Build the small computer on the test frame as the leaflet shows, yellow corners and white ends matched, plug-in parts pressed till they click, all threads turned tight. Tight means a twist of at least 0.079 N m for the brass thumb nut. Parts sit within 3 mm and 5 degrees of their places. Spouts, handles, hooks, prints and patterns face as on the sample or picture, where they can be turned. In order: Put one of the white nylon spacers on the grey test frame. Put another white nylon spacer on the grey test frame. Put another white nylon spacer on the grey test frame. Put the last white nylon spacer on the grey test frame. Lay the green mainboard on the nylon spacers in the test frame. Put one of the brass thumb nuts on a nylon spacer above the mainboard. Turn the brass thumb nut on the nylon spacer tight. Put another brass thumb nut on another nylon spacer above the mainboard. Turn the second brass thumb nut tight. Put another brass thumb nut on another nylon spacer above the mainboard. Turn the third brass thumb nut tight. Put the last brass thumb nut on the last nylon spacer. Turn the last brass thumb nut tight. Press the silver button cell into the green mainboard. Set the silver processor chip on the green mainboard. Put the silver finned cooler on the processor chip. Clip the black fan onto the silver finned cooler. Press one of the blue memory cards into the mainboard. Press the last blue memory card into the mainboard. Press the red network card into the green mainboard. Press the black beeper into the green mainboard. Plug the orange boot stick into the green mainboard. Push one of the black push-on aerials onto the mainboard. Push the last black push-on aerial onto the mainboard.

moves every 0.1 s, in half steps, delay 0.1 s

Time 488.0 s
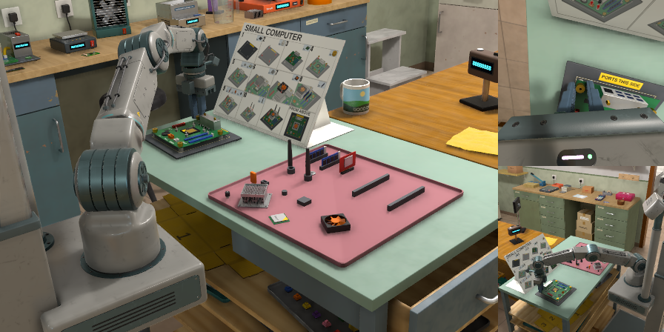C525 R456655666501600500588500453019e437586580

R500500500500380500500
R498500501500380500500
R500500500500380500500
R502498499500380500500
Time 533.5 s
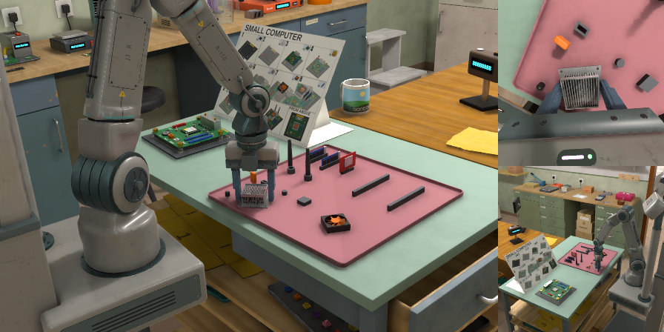C525 R496660540500600500598500482063e449531516

R500500500500500500460
R500500500500500500460
R500500500500500500490
R500500500502500499490
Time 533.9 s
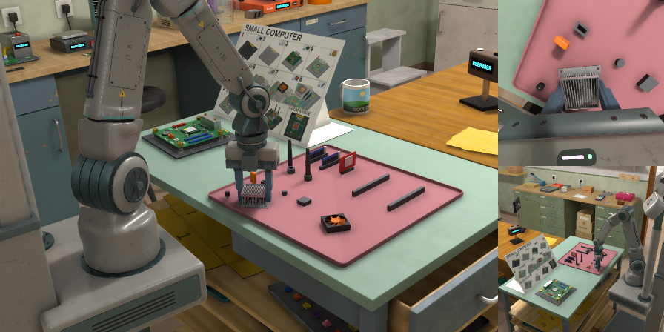C525 R496660540500600500598500482051e449531516

R500500500500500500490
R500500500500500500500
hold
hold
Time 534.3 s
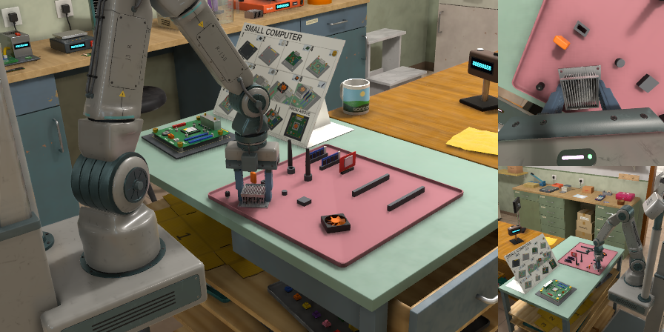C525 R496660540500600500598500482051e449531516

hold
hold
R499470503500502500500
R497442508500504500500
R488428526500508500500
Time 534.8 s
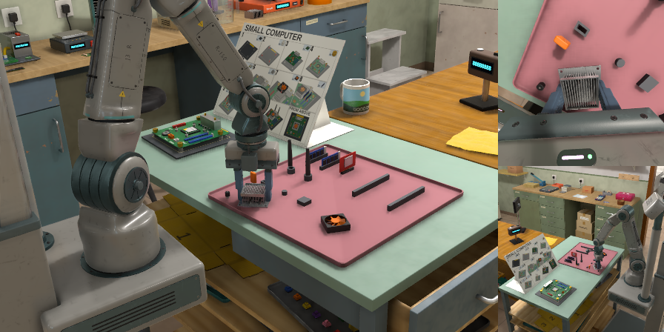C525 R496659540500600500598500481051e448530515

R478438549500510500500
R466458579500514500500
R456478598500518500500
R452492610500522500500
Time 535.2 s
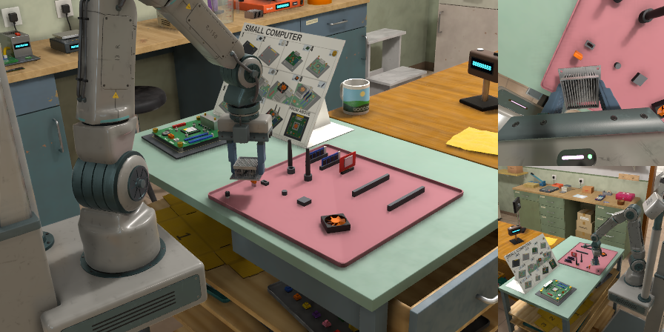C525 R492646549501600500597499474051e442528508

R449498614500526500500
R449500614503526501500
R450500615503528501500
R450500615503528501500
